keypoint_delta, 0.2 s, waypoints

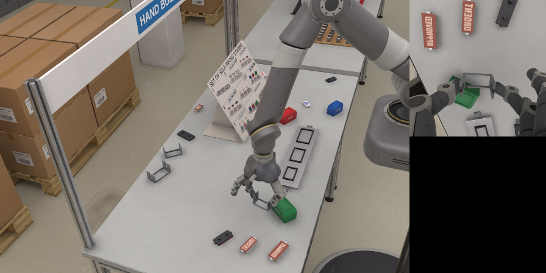R 116 1064 1050, 0 100 0, -78 0 62, 53, tips 0 -40 176, 30 95 176, 0 36 178, -30 95 177. Base. Camera 2028, -4 60 80, 100 7 0

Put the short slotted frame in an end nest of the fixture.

R526495543478499499523499502t500510498i500500500m500484496r500500500 B500500500
